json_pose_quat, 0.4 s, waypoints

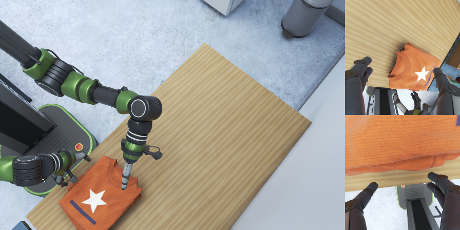R 454 96 63, 9 0 -100, -4 -100 0, 101, tips 0 -60 146, 12 59 147, -12 59 147. L 636 249 192, 14 -30 -94, 31 -89 34, 126, tips 0 74 146, 12 -70 147, -12 -70 147. Base. Camera 830 215 1102, -23 26 -94, 74 67 1
{"right": {"position": [0.454, 0.096, 0.063], "rotation": [0.000, 0.999, -0.021, 0.043], "gripper": 0.101, "thumb": [0.000, -0.060, 0.146], "index": [0.012, 0.059, 0.147], "middle": [-0.012, 0.059, 0.147]}, "left": {"position": [0.636, 0.249, 0.192], "rotation": [0.165, 0.971, 0.170, 0.045], "gripper": 0.126, "thumb": [0.000, 0.074, 0.146], "index": [0.012, -0.070, 0.147], "middle": [-0.012, -0.070, 0.147]}, "base": [0.000, 0.000, 0.000]}

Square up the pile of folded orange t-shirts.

{"right": {"position": [0.445, 0.086, 0.096], "rotation": [0.001, 0.999, -0.021, 0.042], "gripper": 0.114, "thumb": [0.000, -0.066, 0.146], "index": [0.012, 0.065, 0.147], "middle": [-0.012, 0.065, 0.147]}, "left": {"position": [0.626, 0.259, 0.170], "rotation": [0.181, 0.934, 0.308, -0.003], "thumb": [0.000, 0.075, 0.146], "index": [0.012, -0.073, 0.147], "middle": [-0.012, -0.073, 0.147]}}
